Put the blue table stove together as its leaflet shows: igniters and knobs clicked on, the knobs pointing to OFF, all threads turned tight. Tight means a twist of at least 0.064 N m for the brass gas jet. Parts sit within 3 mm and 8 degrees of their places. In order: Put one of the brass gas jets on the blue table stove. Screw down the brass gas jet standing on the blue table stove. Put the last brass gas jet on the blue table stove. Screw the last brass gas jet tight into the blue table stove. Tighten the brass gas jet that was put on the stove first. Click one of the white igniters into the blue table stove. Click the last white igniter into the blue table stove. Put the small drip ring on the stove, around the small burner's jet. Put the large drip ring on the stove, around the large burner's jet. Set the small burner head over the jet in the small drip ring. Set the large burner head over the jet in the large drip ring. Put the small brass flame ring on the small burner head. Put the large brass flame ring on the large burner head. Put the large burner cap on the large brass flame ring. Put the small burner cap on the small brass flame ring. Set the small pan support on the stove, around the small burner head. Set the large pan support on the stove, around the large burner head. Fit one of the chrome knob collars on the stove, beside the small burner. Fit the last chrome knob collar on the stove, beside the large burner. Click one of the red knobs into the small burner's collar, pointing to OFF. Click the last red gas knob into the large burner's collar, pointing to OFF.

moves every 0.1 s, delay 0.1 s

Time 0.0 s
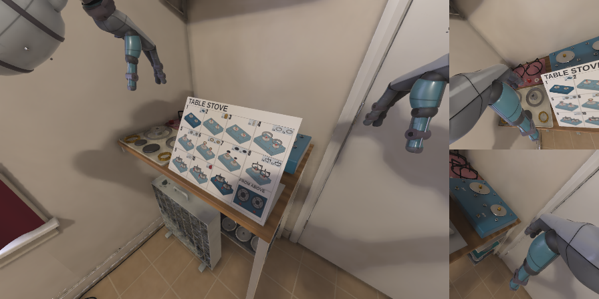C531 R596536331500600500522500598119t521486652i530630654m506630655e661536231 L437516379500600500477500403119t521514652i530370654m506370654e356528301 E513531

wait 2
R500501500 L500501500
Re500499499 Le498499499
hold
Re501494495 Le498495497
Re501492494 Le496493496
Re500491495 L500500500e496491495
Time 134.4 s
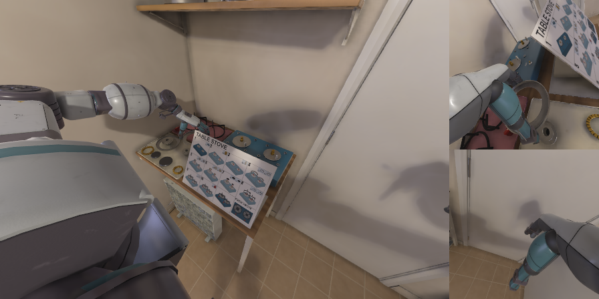C542 R661610291500600500570500571119t521486652i530630654m506630655e647555155 L458632426500600500400500498119t522518649i530364651m505364652e369547343 E545542

L553485493500507500500
L554490491500507500500
L555496490500507500500
L555498490500507499500
L555499489500507499500
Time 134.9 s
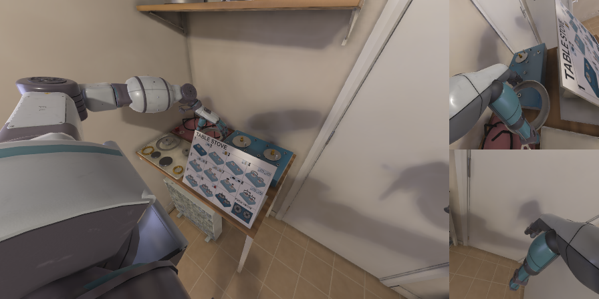C542 R661610291500600500570500571119t521486652i530630654m506630655e647555155 L485628422500600500401500510119t522519649i530364651m506364652e381546354 E545542

L554500489500507499500e531495523
L554500489500507500500
L555499489500507500500
L555500488500507499500
L554500489500507499500
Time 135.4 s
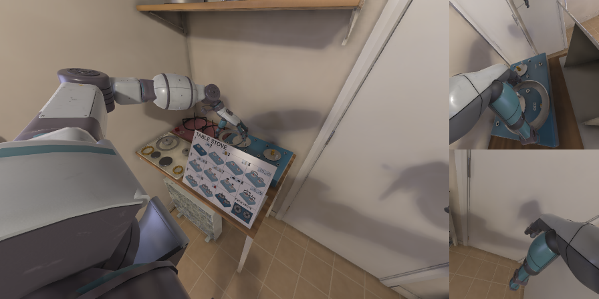C542 R661610291500600500570500571119t521486652i530630654m506630655e647555155 L512628416500600500403500523119t522519649i530364651m506364652e399544366 E545542

L554499489500507499500
L554499489500507500500e544496519
L554500489500506500500e545496517
L555499489501506499500e545497515
L554501488500506499500e547500514
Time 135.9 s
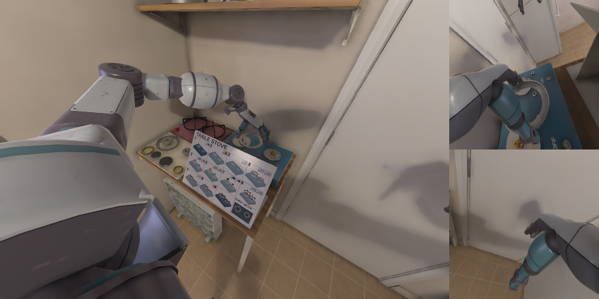C542 R661610291500600500570500571119t521486652i530630654m506630655e647555156 L537628412500600499405500533119t522519649i530364651m506364652e417543374 E545542

L554501489500506499500
L550503490501505500500
L545507491501504500500
L534515492500503500500e533506505
L523520495500502499500e524508503
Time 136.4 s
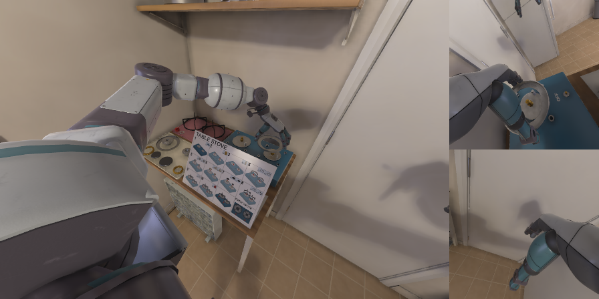C542 R661610291500600500570500571119t521486652i530630654m506630655e647555155 L563631406500600499409500542119t522519649i530364651m506364652e443545380 E545542

L511520498
L503516500
L499510500
hold
hold
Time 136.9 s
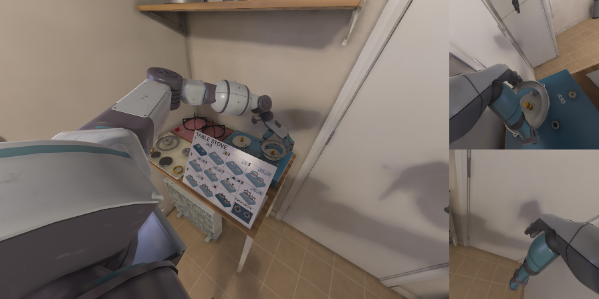C542 R661610291500600500570500571119t521486652i530630654m506630655e647555155 L566638406501600499409501542119t522519649i530364651m506364652e447548380 E545542

hold
hold
L501504500499500501500
L501507501
L501512501499500501500
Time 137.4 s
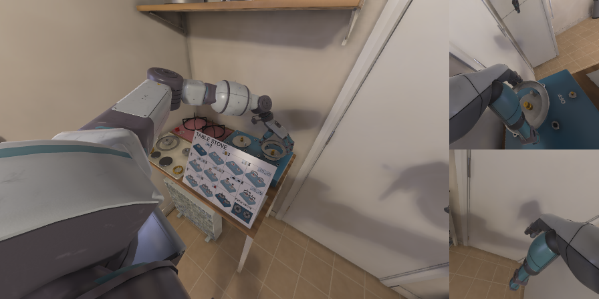C542 R661610291500600500570500571119t521486652i530630654m506630655e647555155 L567639406500600499409500542119t522519649i530364651m506364652e448549380 E545542

L500514501
L500514500
L500512500
L500507500500500500500e504501500
hold
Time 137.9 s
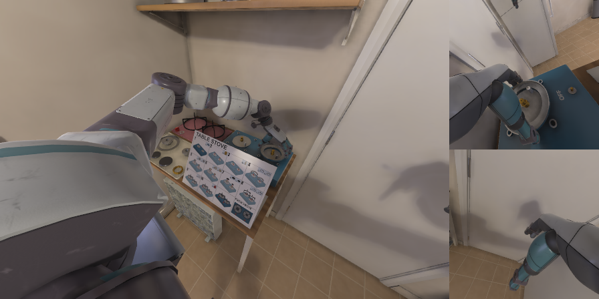C542 R661610291500600500570500571119t521486652i530630654m506630655e647555155 L567645406499600498409500542119t522519649i530364651m506364652e449552380 E545542

hold
hold
L500501500
hold
hold
L500502500
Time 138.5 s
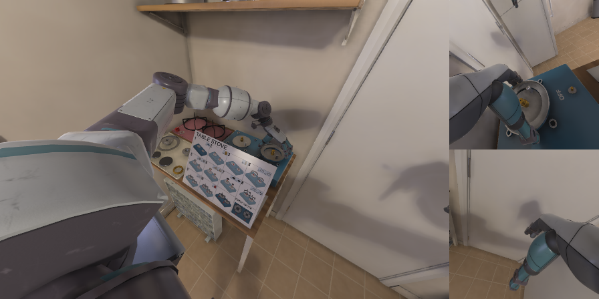C542 R661610291500600500570500571119t521486652i530630654m506630655e647555155 L567645406499600498409500542119t522519649i530364651m506364652e450552380 E545542

L500503500
L500505500
L500504500
L500505500
L500504500
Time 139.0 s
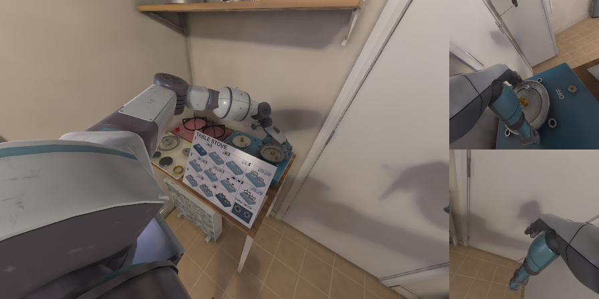C542 R661610291500600500570500571119t521486652i530630654m506630655e647555155 L567647406499600498409500542119t522519649i530364651m506364652e450553380 E545542

hold
L500502500
L500502500
hold
hold
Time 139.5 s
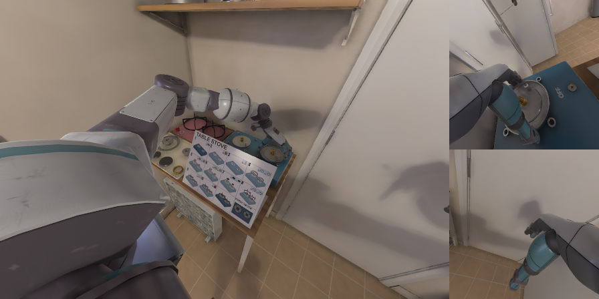C542 R661610291500600500570500571119t521486652i530630654m506630655e647555155 L567649406499600498409500542119t522519649i530364651m506364652e450554380 E545542

L500502500t498488503i499512504m501507502
Lt499496501i500504501m500502500
Lt501500500i500499500m500499500
L500499500t500501499m500499499
L500489500t500501499i500500499
L500478500t500501499i500499499m500500499
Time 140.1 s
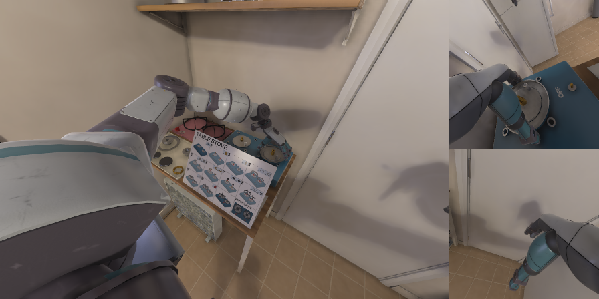C542 R661610291500600500570500571119t521486652i530630654m506630655e647555155 L567649406500600498409501542119t522520648i530361650m506362651e450553380 E545542

L500469500t499503498i500497497m500497498e496482501
L500469499t499505497i500493495m500495497
L501479499t500504498m500497497
L500492500
Li500499499
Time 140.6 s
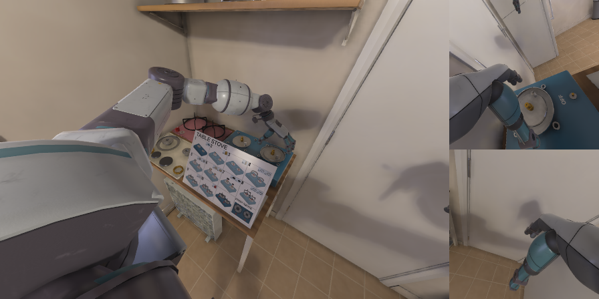C542 R661610291500600500570500571119t521486652i530630654m506630655e647555156 L567636406500600498409500542119t521525645i530359647m506358647e448547381 E545542

hold
hold
hold
hold
hold
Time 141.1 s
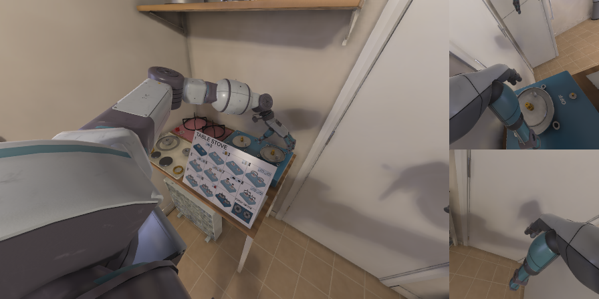C542 R661610291500600500570500571119t521486652i530630654m506630655e647555156 L567636406499600498409500542119t522525645i530358647m506358647e448547380 E545542

hold
hold
Lt500499501i500502501m500501501
Lt500496504i500505504m500503503
Lt500490506i500510506m500507505
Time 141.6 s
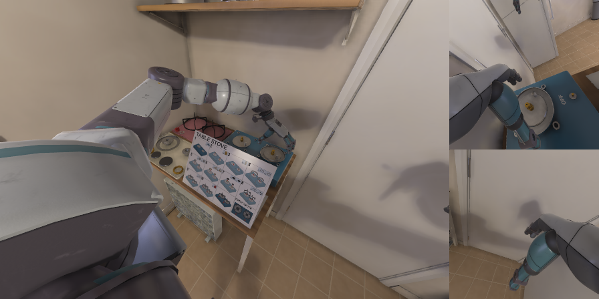C542 R661610291500600500570500571119t521486652i530630654m506630655e647555155 L567636406499600498409500542119t522525646i530360648m506359648e448547380 E545542

Lt500490505i500510505m500510506
Lt500492503
Li500503501m500505502
hold
hold
hold
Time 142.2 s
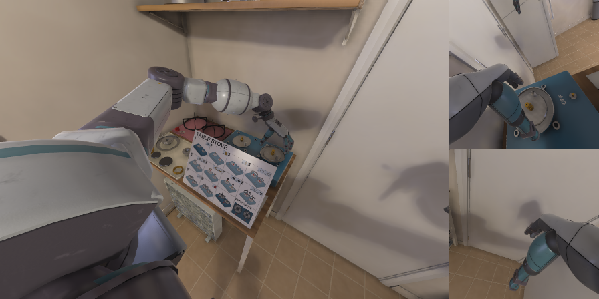C542 R661610291500600500570500571119t521486652i530630654m506630655e647555156 L567636406499600498409500542119t521513652i530370653m506370654e448547380 E545542

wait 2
L491491502500497500500t500492501i500505501m500503500
L481482505500493500500i500508501m500506500
L464481510500488500500t500494501i500507501m500506500e459486495
L452489513500486500500m500506500e451488492
L444496516500484500500e445493489
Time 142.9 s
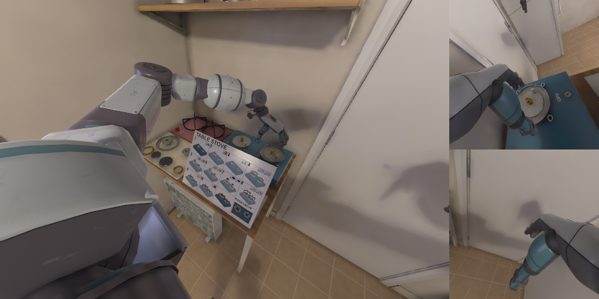C542 R661610291500600501570500571119t521486652i530630654m506630655e647555156 L557631409499600498405500531108t522506653i530378655m506376654e439544379 E545542

L443499516500484500500e445496486
L444500516500483500500e447497484
L444499516500482500500e448498481
L444500516500481500500e451500480
L444499516500481500500
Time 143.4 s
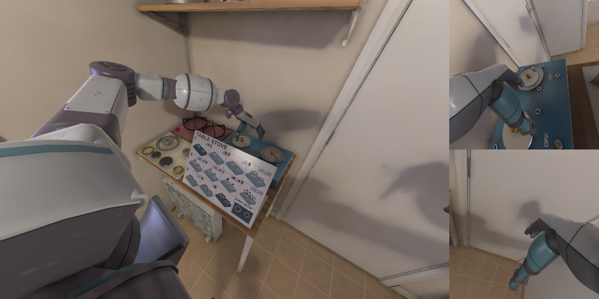C542 R661611291500600500570500571119t521486652i530630654m506630655e647555155 L529631416500600498400500502106t522505653i530379655m506379654e411542372 E545542

L444500515500481501500
L445500516500481501500
L447500516500481500500
L447501515500480500500
L448500514500480501500
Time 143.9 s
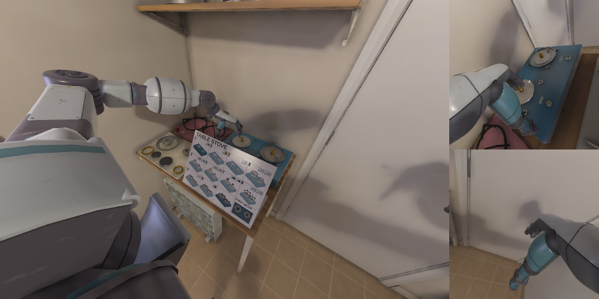C542 R661610291500600500570500571119t521486652i530630654m506630655e647555155 L498630425501600498406500465106t522505653i530379655m506379654e385545357 E545542

L448500514501480501500
L448500515501481501500
L448500515501481500500
L448500515500481500500e475508475
L447502514500480501500e476509476
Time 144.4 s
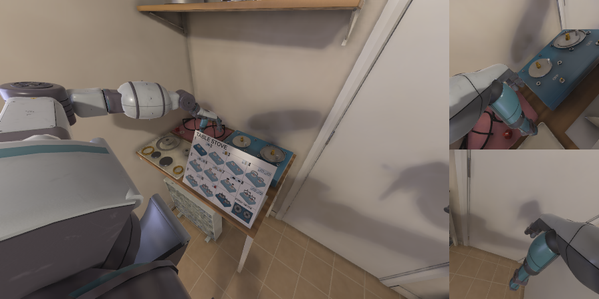C542 R661610291500600501570500571119t521486652i530630654m506630655e647555155 L475630432501600499422500438106t522505653i530379655m506379654e372547346 E545542

L447506515500480501500e480508477
L449505516501480500500e482506479
L446514514500481501500e485506481
L448515515501481501500
L447519515501481501500
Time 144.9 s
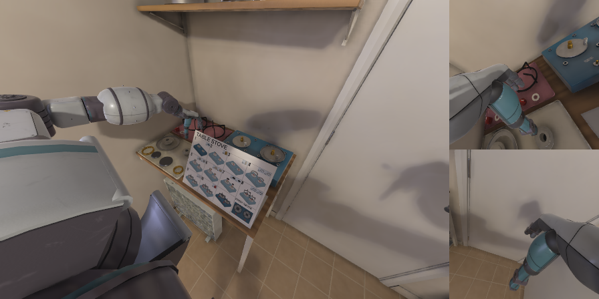C542 R661610291500600500570500571119t521486652i530630654m506630655e647555155 L445635439501600498451499413106t522505653i530379655m506379654e361551333 E545542

L448518516501481501500
L448520515501482501500e493503490
L448521515500482501500e496505494
L448521515500483500500e497505495
L450521515501484501500
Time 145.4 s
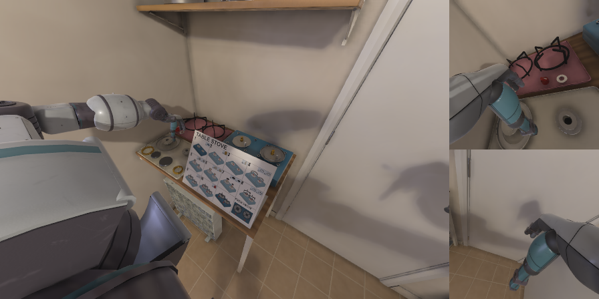C542 R661610291500600501570499571119t521486652i530630654m506630655e647555155 L419645447501600499481499402106t522505653i530379655m506379654e358553329 E545542

L454520513501486501500
L461515512501489501500
L470512509501492501500
L479509506501494501500
L489505503
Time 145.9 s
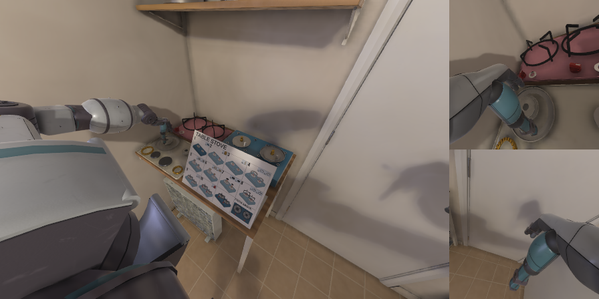C542 R660610291500600500570500571119t521486652i530630654m506630655e647555155 L401652452501600500498500400106t522505653i530379655m506379654e358552329 E545542

L495502501500499500500
hold
L500500500
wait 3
L501500501
hold
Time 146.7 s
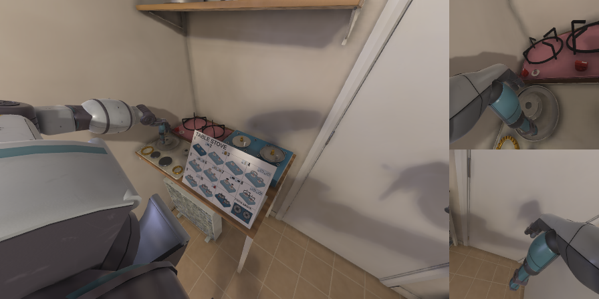C542 R660610291500600500570500571119t521486652i530630654m506630655e647555155 L399653452501600500500500400106t522505653i530379655m506379654e358552329 E545542

hold
hold
L500511500
L501521501
L501526501
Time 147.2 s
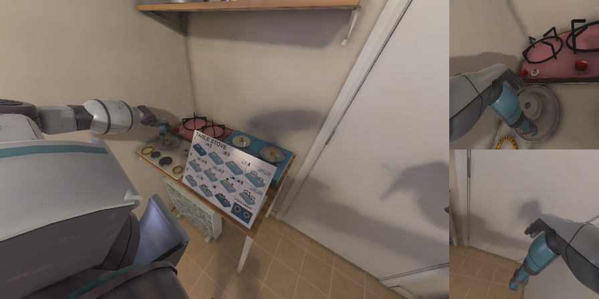C542 R661610291500600500570500571119t521486652i530630654m506630655e647555155 L399655453501600500500500400106t522505653i530379655m506379654e359552330 E545542

L501523501e511491515
L500519500
L501513500t500501500i500498500m500499500
L500507500t500505500i500495500m500495501
Lt500508499i500492499m500492500
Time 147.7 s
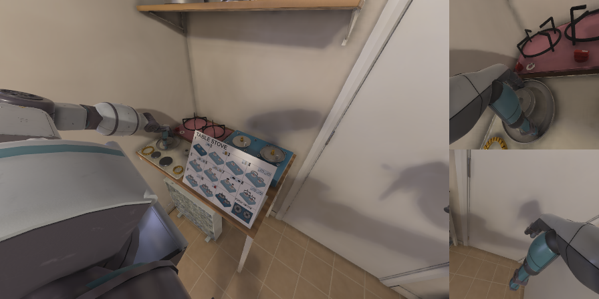C542 R661610291500600500570500571119t521486652i530630654m506630655e647555155 L400665453501600500500500400108t522506653i530377655m506378654e364549337 E545542

Lm500492500
L500501500t500506498i500494498m500493500
Lt500507498i500493498m500493500
Lt500509497i500493497m500493499
Lt500510497i500492497m500492499
Lt500512497
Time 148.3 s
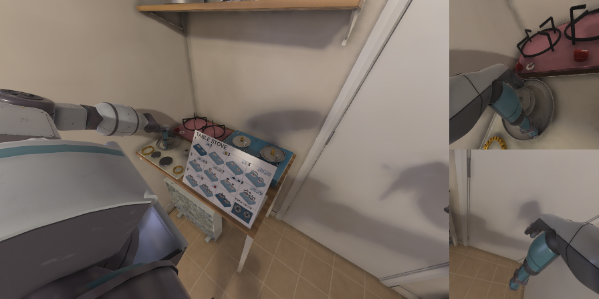C542 R661610291500600500570500571119t521486652i530630654m506630655e647555156 L400665453501600500500500400114t521507654i530373654m506373655e364549337 E545542

Lt500513496m499492499
Lt500515495i501492497m499491498
Lt500516494
Lt501518494i501491497m499490498
Lt501519493i501492497
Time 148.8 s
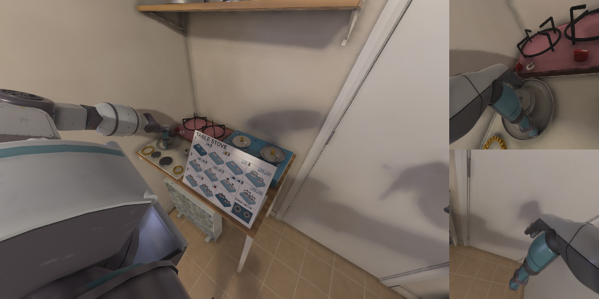C542 R661610291500600500570500571119t521486652i530630654m506630655e647555156 L400665453501600500500500400114t521507654i530373654m506372655e364549337 E545542

Lt501521492i501491496m499490498
Lt501522492i501492497m499489498
Lt503523492i501493498
Lt504524491i501495499m499488498
L500501500t502525490i501497499m499487497
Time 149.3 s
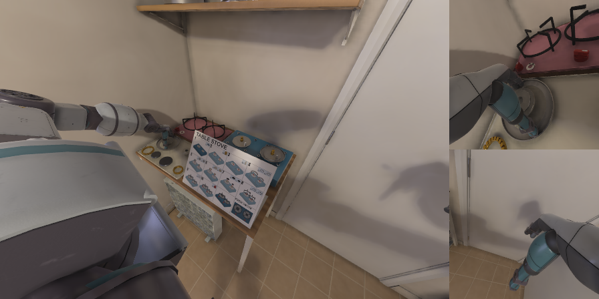C542 R661610291500600500570500571119t521486652i530630654m506630655e647555155 L400665453501600500500500400114t521507654i530373654m506372655e364549337 E545542

L502492499500501501500t501526490i501499500
L505479499499503500500t501526489m498485496
L516468498499505500500i500498499m498483496
L530465496500506500500t502524489i500498499m498481496
L543468495500508500500t502524489m498479496
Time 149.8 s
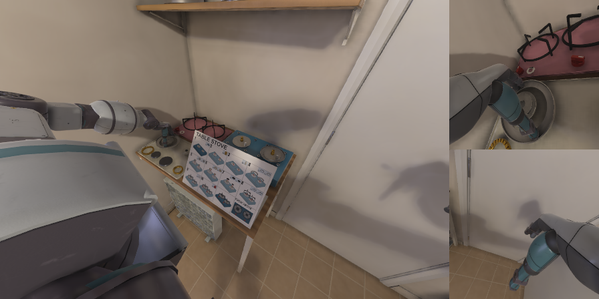C542 R661610291500600500570500571119t521486652i530630654m506630655e647555155 L404657453500600500495500400114t521512652i530377655m506377655e361549333 E545542

L549471495500509500500i500498500m498477496
L551475495499509500500t505524490i500499500m498475496
L552476494499509500500t506525489i501500500m498474495
L552477494499510500500t505525489m498473494
L552477493500510499500t504526489i500495499m499472493
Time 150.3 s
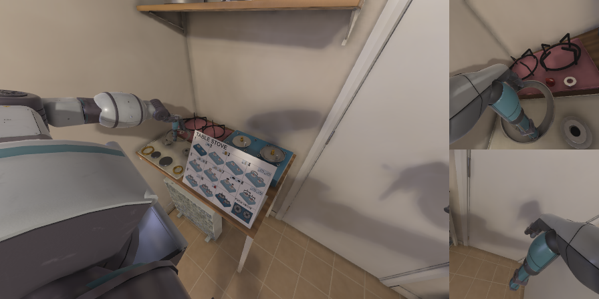C542 R661610291500600500570500571119t521486652i530630654m506630655e647555155 L429643450500600500480500402114t522511653i530377655m506376656e363547336 E545542

L552478493500510499500i500494499m499471493
L553480493500510500500i499496500m499470492
L555484493500511500500i500493498m499469491
L555489492499511500500t504528488i500493498
L555493492499511499500i500492497m498469491
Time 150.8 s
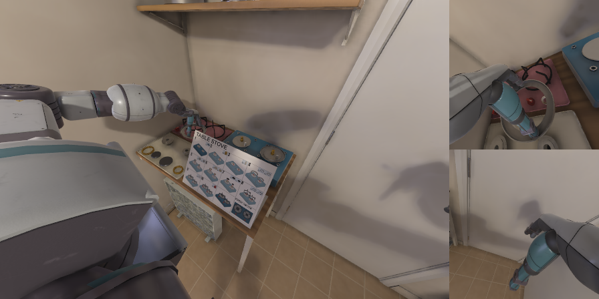C542 R661610291500600500570500571119t521486652i530630654m506630655e647555155 L455633446500600500462500407114t521509653i530375655m506374655e370546344 E545542

L556495492500510499500i500492497m498469490
L556497491500510500500i500491497m498468490
L556499490500510500500t505529488m498468490
L556499490500510500500i500492497m498468490
L557499491500510499500t505530488i500492497e530495523
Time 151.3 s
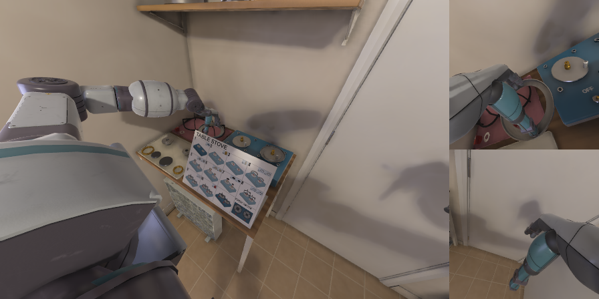C542 R661610291500600500570500571119t521486652i530630654m506630655e647555155 L484631442500600500446500416114t522506654i530372654m506371655e382546355 E545542

L557499491500510499500i500492496m498469489
L556498491500509499500t504530488i500491496
L553502489500508500500m498469489
L551502491500507500500t505530488
L544503493500506500500i500490496m498469489
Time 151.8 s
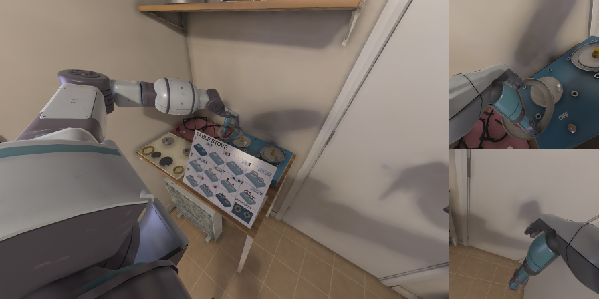C542 R661611291500600500570500571119t521486652i530630654m506630655e647555156 L509632438500600499435500424114t522505654i530372654m506371655e396545364 E545542

L535506494500505500500m498468489e526497513
L523510495t504530488
L513511497
L504509499t504531488m498470490
L500504500t504531488
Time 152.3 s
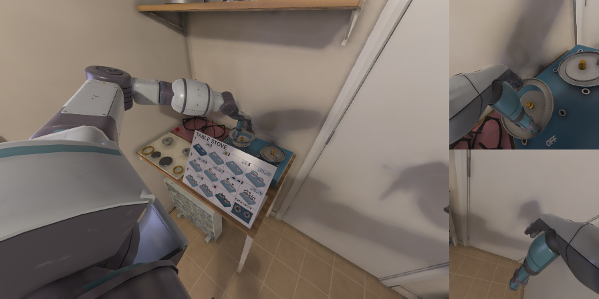C542 R661610291500600500570500571119t521486652i530630654m506630655e647555155 L525636435500600499430499429114t523503655i530370653m506369654e408545371 E545542

hold
Lt504530489
Lm498471491
L500502500
L500505501499500499500m498472491
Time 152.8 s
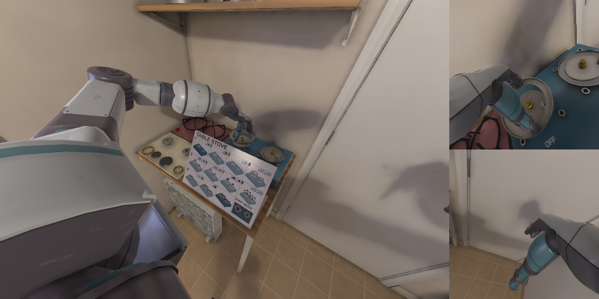C542 R661610291500600500570500571119t521486652i530630654m506630655e647555156 L525636435500600500430500429114t523502655i530369653m506368654e408545371 E545542

L500509502i501494498m498473491
L500512501m498474491
L501514500t503532488i501495498
L501514500i501496498
L500512500m498475492
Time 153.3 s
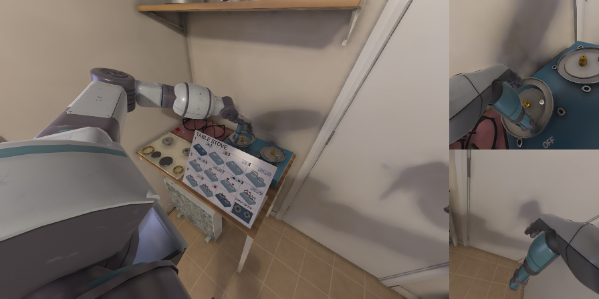C542 R661610291500600500570500571119t521486652i530630654m506630655e647555155 L525641435501600498430500429114t523502655i530368653m506368654e410546371 E545542

Li501496499
Li501498500
Lt503531488i501497499m497475492
hold
Lt503531488i501497498m497475492
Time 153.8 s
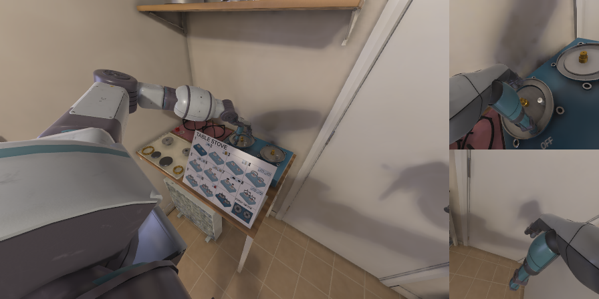C542 R661610291500600500570500571119t521486652i530630654m506630655e647555155 L525644436501600499430500429114t522504655i530371654m506369655e411547371 E545542

hold
L500502500i500494497
L500504500t503529488
L500505500i500493497
L500504500
